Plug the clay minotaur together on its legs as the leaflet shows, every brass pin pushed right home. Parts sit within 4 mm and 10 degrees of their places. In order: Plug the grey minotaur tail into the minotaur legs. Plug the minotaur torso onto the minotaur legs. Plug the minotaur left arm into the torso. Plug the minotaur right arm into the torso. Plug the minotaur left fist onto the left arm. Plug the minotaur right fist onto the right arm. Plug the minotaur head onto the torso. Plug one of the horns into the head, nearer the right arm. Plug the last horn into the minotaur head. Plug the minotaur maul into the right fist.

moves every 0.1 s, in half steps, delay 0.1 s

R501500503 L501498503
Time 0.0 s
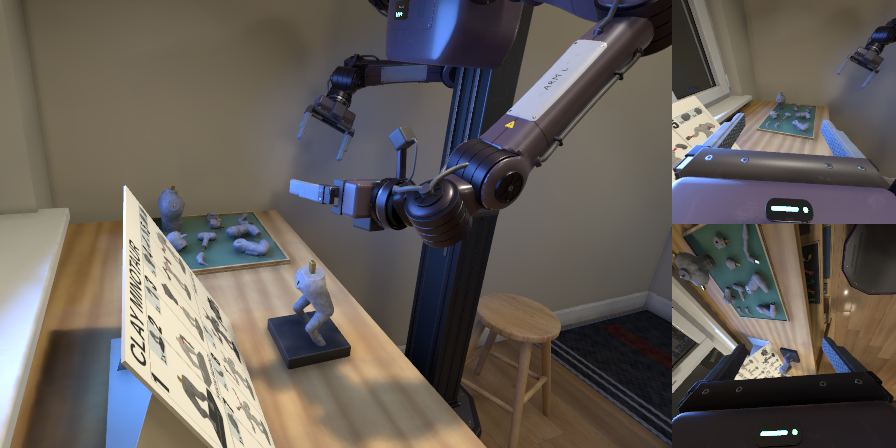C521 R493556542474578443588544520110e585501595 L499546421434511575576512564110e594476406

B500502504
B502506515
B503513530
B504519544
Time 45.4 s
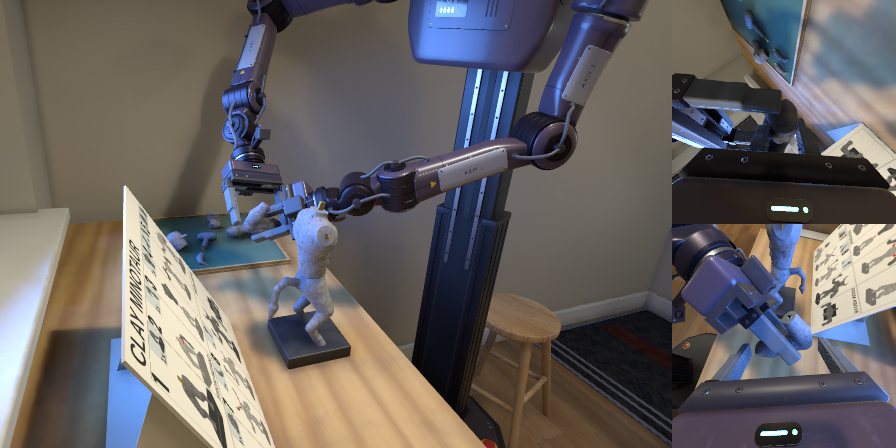C521 R469577457531569434419482444097e458475554 L465580455411544509527570433032e599527460

R490468531
R494476522
R497486511
hold
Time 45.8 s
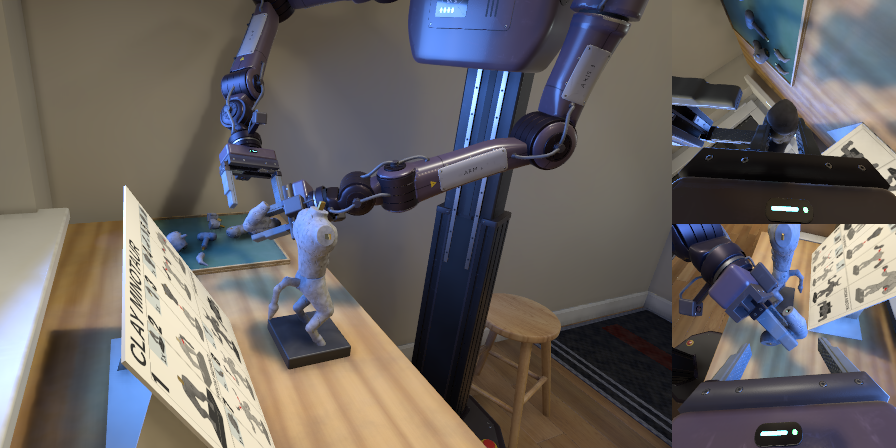C521 R466571462530569434419482444097e459468560 L465580455411544509527569433032e599527460

R503498501
hold
hold
hold
R500504509504500507503 L504496500493502499500
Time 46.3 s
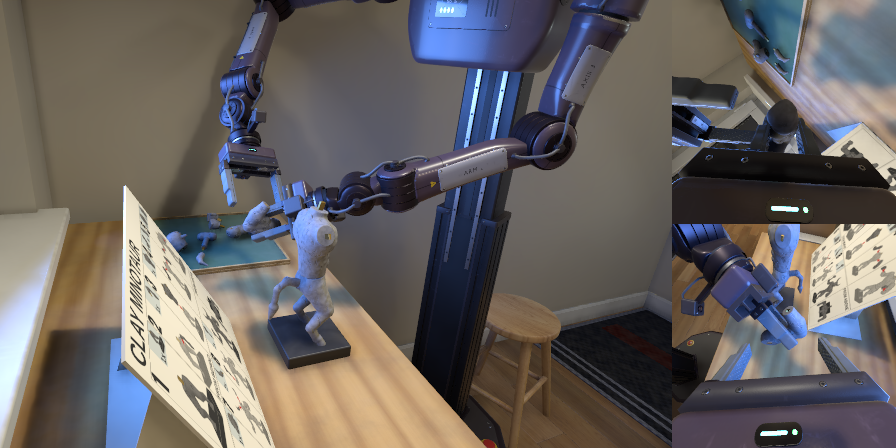C521 R466571463531569434420482444097e459468560 L465580455411544509527570433032e599527460

R498510517508500514507 L505496497486504499500
R496516525512500521500 L507494496478506498500
R495522532516500528508 L507492496471506498500
R494524538517500531500 L508492493467508498500
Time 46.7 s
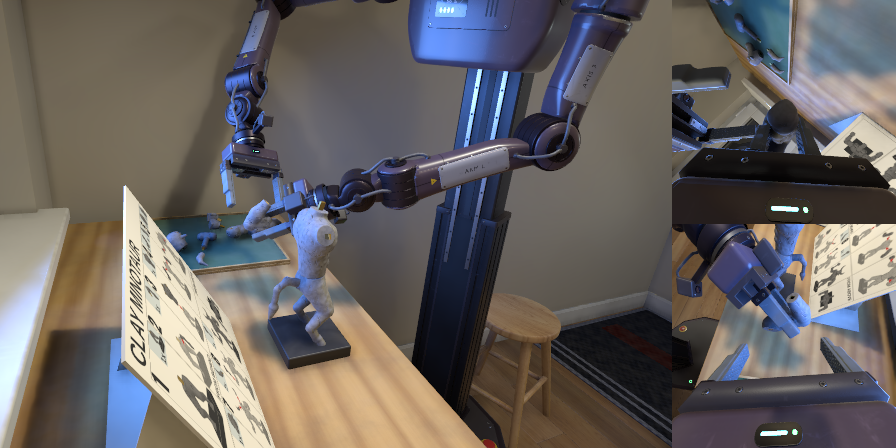C521 R465573466524575438422477442104e460467562 L465580454411545507526562426032e600527459

R492524539517500531500 L510492492466510496500
R492524539520498532500 L509490495465510494500
R493524541522498531500 L509492495467510493500
R491524542522498531500 L508492493467510493500
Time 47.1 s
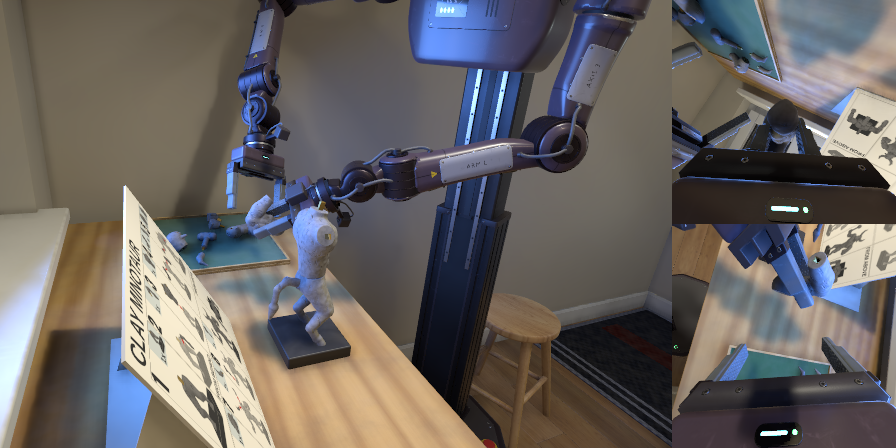C521 R463579475505586449429467438107e460465563 L467578453413549501521539411032e602527456

R493522541524498530500 L510492492467510493500
R493522541523498529500 L510492494467512493500
R493522541524498528500 L509492495467512493500
R493522541526498527500e493516483 L508492493467512491500
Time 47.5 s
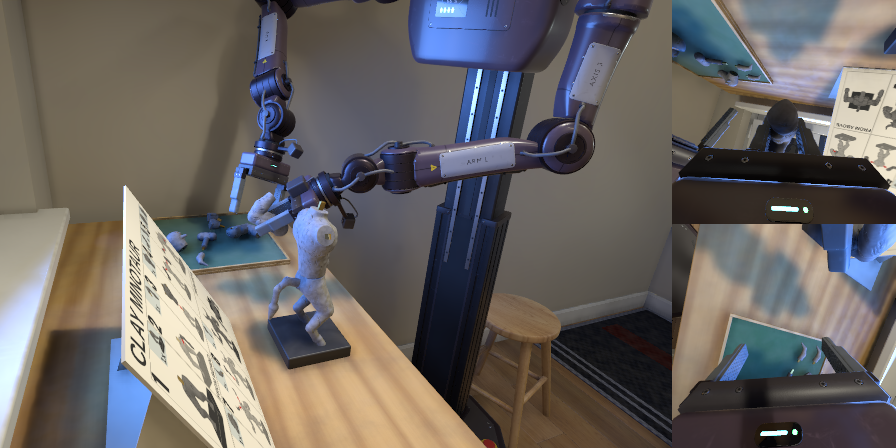C521 R460585485482593467439463429107e460467562 L468577451416554494514510401032e603527452

R493520541526496527500e492518477 L509490495467512491500
R490520540526496527500 L510490494467512491500
R491520542526498527500 L510492492467512491500
R495520544528498526500 L508492493469514490500
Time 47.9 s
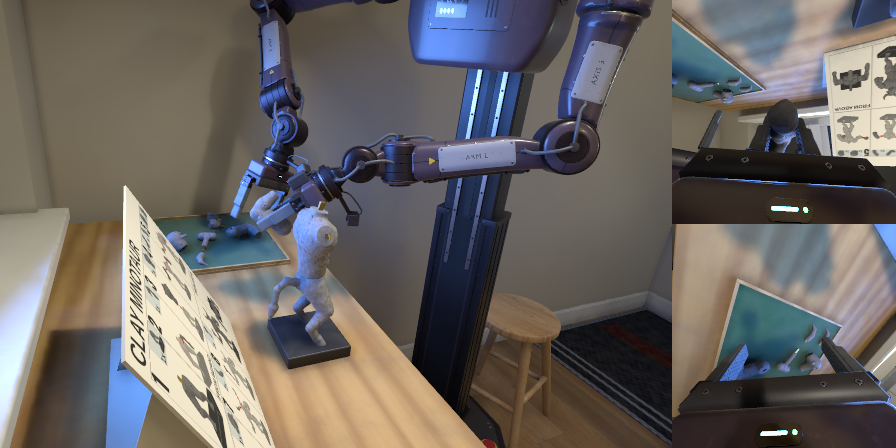C521 R458590494464592485448467421107e459471558 L470575450419558487504484401032e603527447

R494518542530498525500 L509492495469514490500
R493518541530498525500 L510492492468514488500
R493518541530498522500 L510492492470514487500
R493516541530500522500 L510490494470514487500
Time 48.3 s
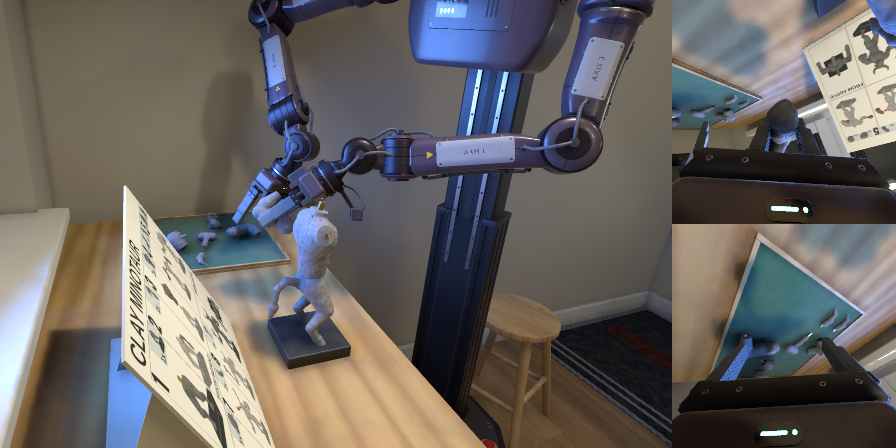C521 R456594502449586502455475414107e459479552 L471574448422561482493463407032e601526442

R493516541530500522500 L510492494470514487500
R493518541531500519500 L509492495470514487500
R490518540530500518500 L508492493472516486500e479484470
R487520539527502515500 L510490492472516486500
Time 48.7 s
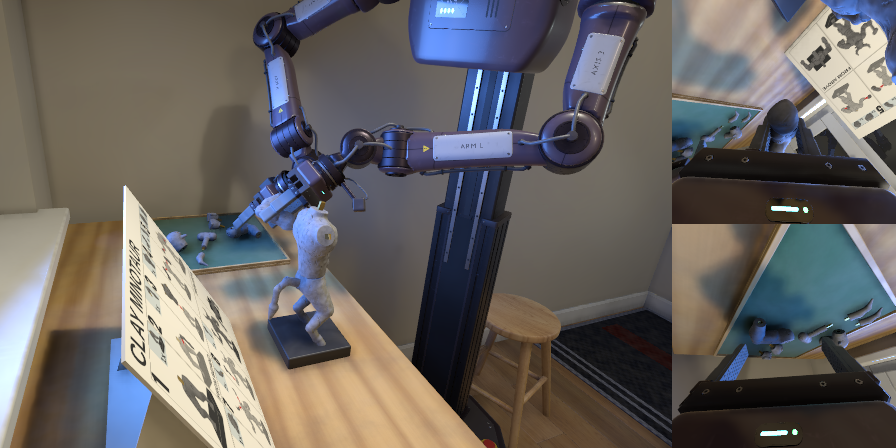C521 R453599512435573523458492410107e463491547 L473573447427564476476443422032e599524436

R487524535520502512500 L510490492471516484500
R487520526511500508500 L510492494472514483500
R487514514 L509492495472516483500
R491508505500500500500 L510492494472516483500
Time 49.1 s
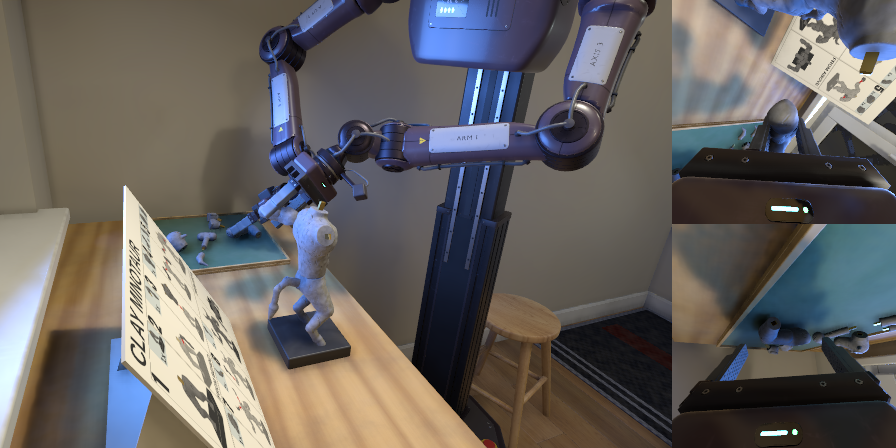C521 R450604519430564532458500409107e467498545 L474571445432567470459431440032e595520430

L510492492472516483500
L510492492474516482500
L510492494474516482500
L510492494474518482500
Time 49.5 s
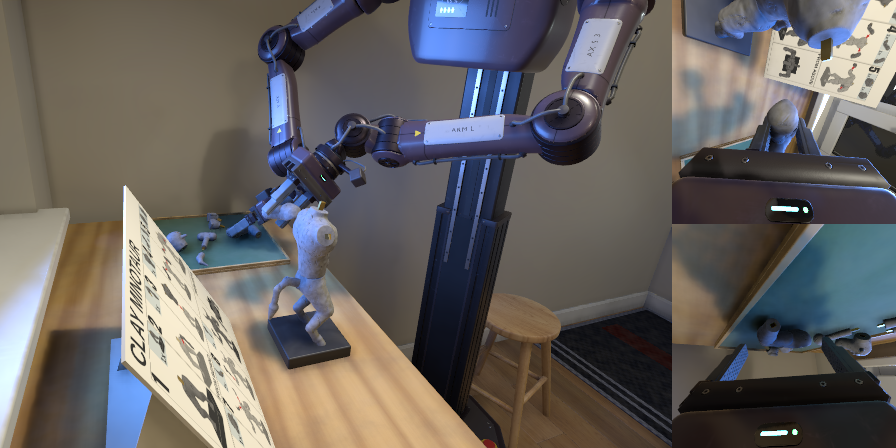C521 R449605519430564532458500409107e467498544 L476570443437569464443427461032e590516425

L510490494476518481500
L510490492477516479500
L510492494477516479500
L511492491475518480500
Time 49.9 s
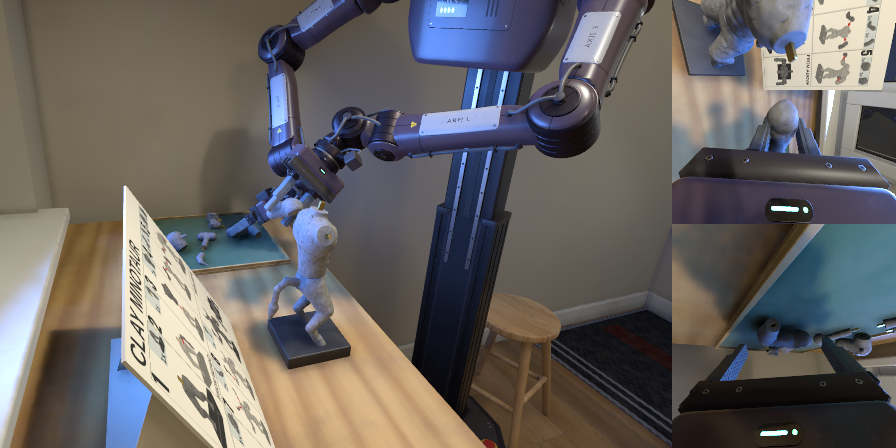C521 R449605519430564532458500409107e467498544 L477568442443571459428432484032e587513421

L512492493477518479500
L510492494478518478500
L510492492478518478500
L512492489479516479500
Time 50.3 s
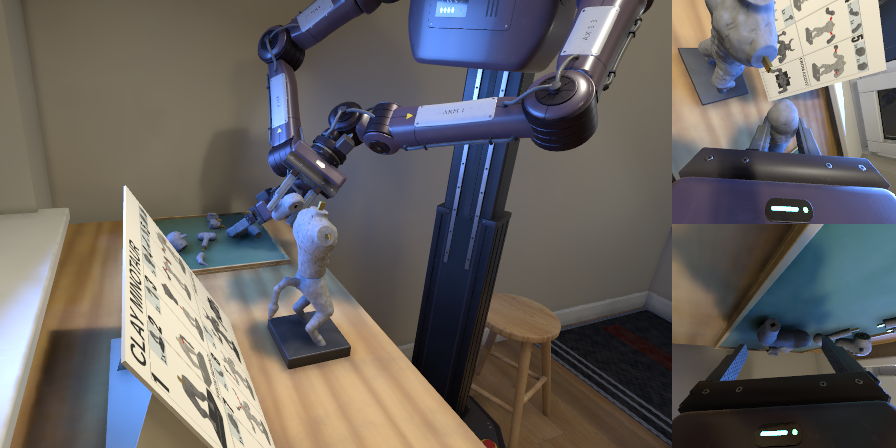C521 R449605519430564532458500409107e467498544 L479567440448572453417444506032e584510419

L514492488480514481500
L515492485485512485500
L515494482491510489500
L514498481496504493500
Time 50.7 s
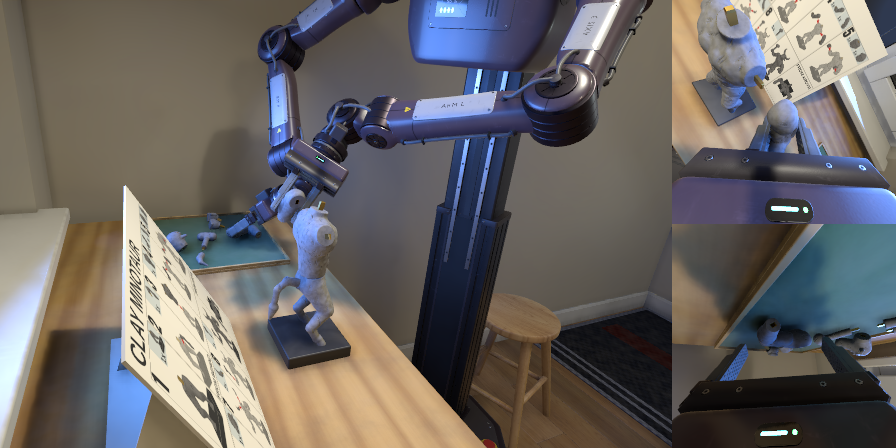C521 R449605519430564532458500409107e467498544 L482566437453572449412458522032e582508418

L514504483
L510504490
hold
hold
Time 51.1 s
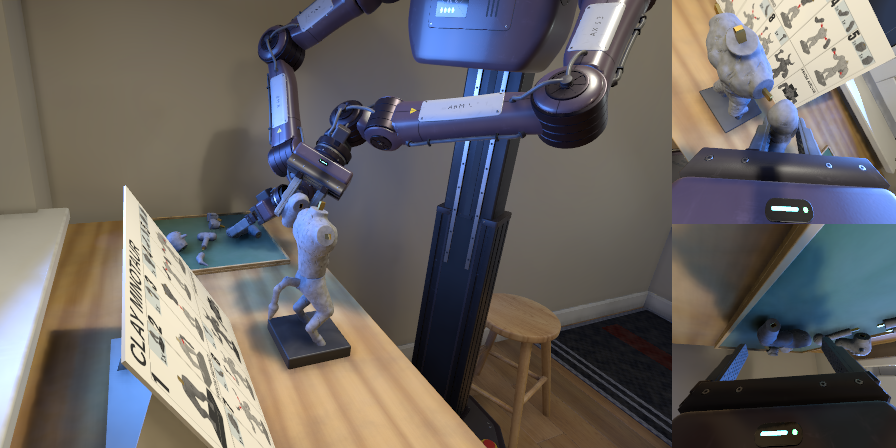C521 R449605519430564532458500409107e467498544 L484566434454573449411460523032e585508416

hold
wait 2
L505500493498502501500
L507502487
L508502486
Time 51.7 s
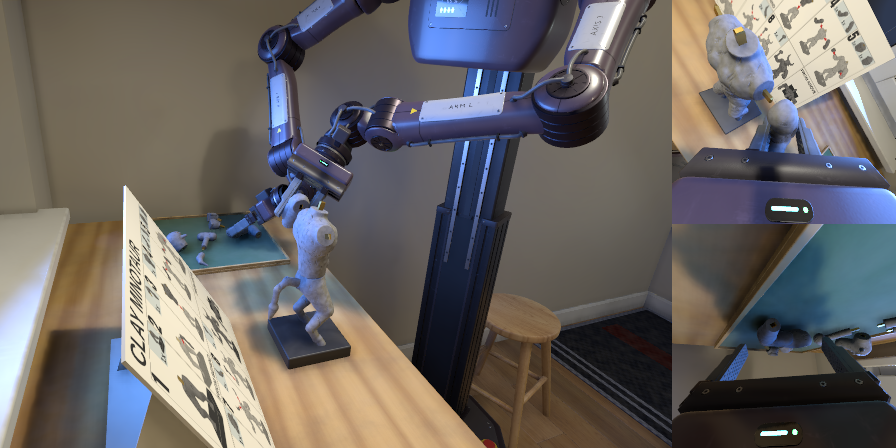C521 R449605519430564532458500409107e467498544 L484567433453572449412460524032e585507415

L509502488
L508502489
L505502493
L505500497
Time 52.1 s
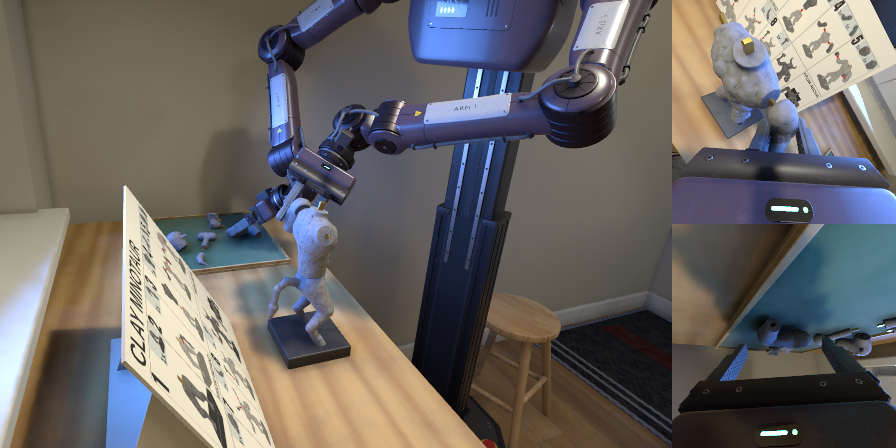C521 R449605519430564532458500409107e467498544 L485568430453572449412460524032e587507414

hold
hold
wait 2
L505500493
L508504486
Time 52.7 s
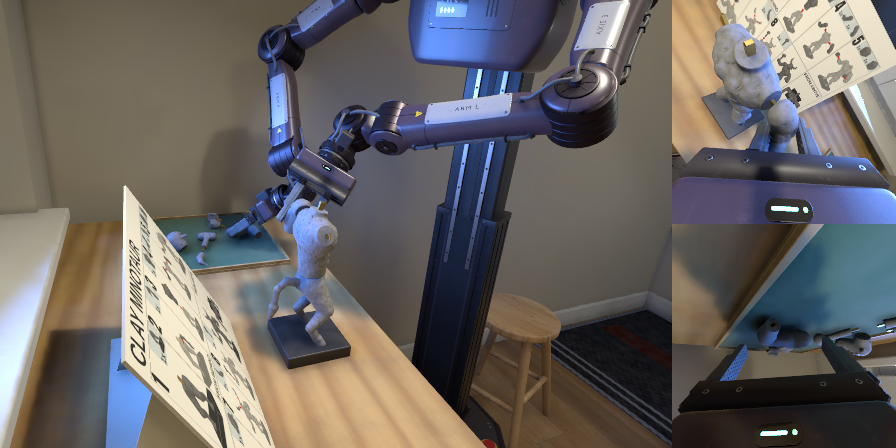C521 R449605519430564532458500409107e467498544 L485568430453572449412460524032e587507414

L508504489
L507500492
hold
hold
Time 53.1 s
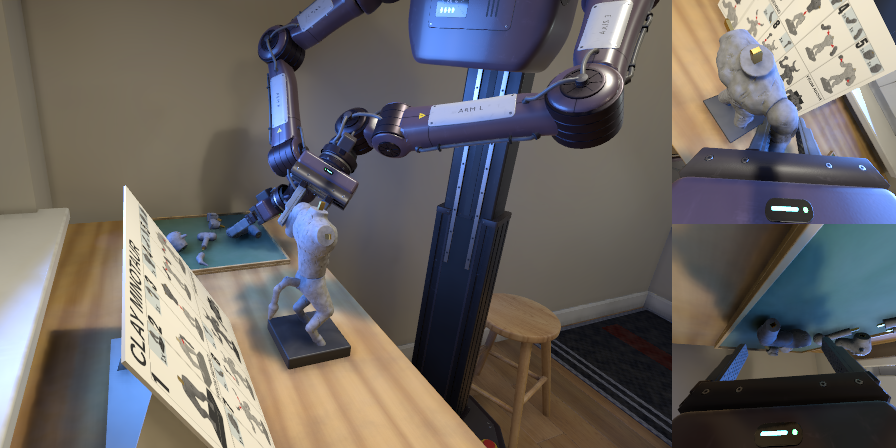C521 R449605519430564532458500409107e467498544 L486569428453572449412460524032e588507413

L503500498
hold
hold
R493506504 L503500498500498500513
R485516506
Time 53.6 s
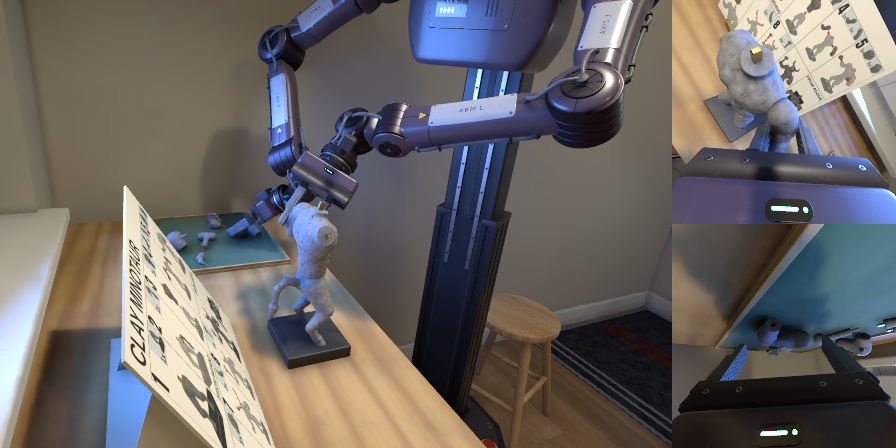C521 R449605519430564532458500409107e467498544 L486569428453572449412460524032e588507412

R481518506 L503500498500500500500
R482518508
R486512508
R492508507
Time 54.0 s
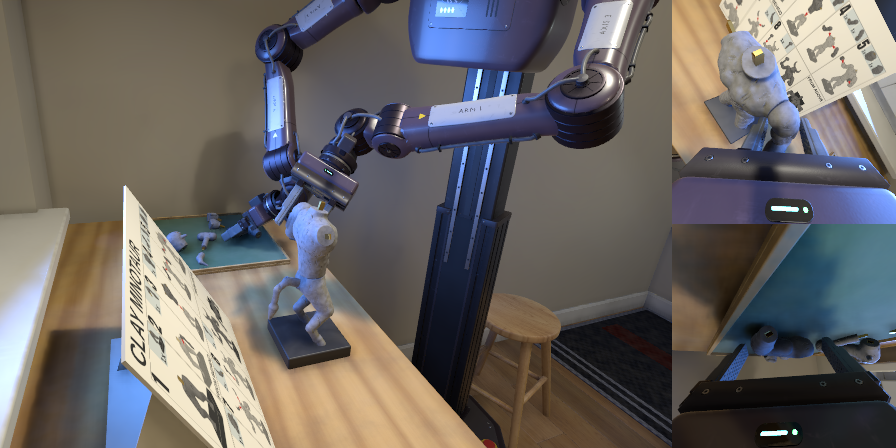C521 R444610521430564532458500409107e466498540 L486569427454572448411460524045e588507413

R496504505
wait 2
R504498500500500500460
R503498501500500500460
R503498501500500500460
hold
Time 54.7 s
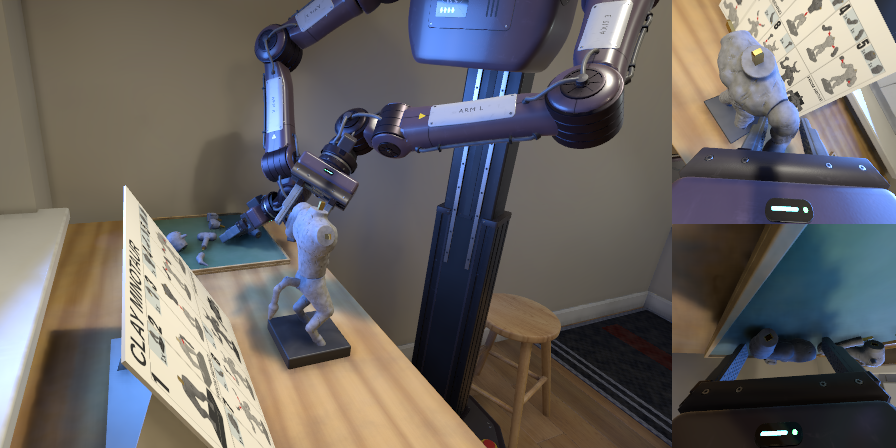C521 R443611521430564532458500409107e465497540 L486569427454572448412460524045e588507413

hold
R503498501500500500460
R503498501500500500460
R503498501500500500490
